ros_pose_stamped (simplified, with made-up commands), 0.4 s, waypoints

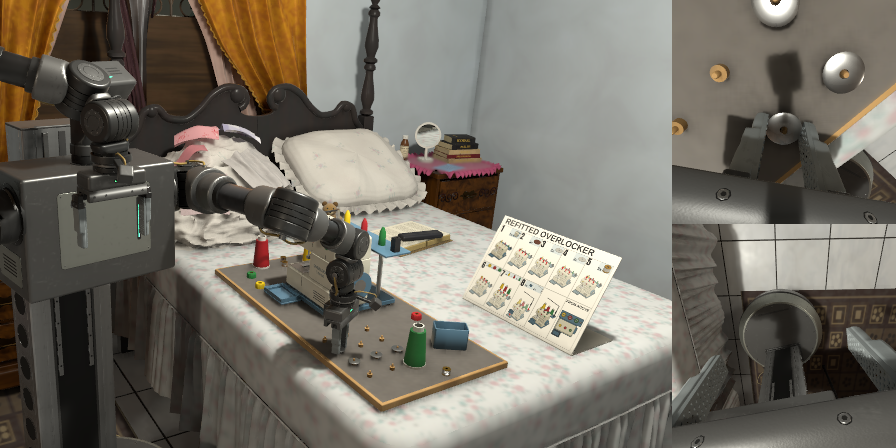R 371 -110 1118, 0 0 -100, 0 -100 0, 110. L 435 464 719, 1 0 -100, 31 -95 0, 30. Base. Camera 1430 -672 1529, -64 70 -30, 72 69 7
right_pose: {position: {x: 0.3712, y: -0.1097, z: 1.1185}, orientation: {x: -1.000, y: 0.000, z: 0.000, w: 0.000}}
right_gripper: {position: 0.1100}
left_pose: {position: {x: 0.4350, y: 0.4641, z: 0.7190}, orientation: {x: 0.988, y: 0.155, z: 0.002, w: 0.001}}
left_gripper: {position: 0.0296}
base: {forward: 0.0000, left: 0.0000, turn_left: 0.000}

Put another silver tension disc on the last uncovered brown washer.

left_pose: {position: {x: 0.4341, y: 0.4647, z: 0.7614}, orientation: {x: 0.988, y: 0.154, z: 0.000, w: 0.005}}
left_gripper: {position: 0.0004}
base: {forward: 0.0000, left: 0.0000, turn_left: 0.001}
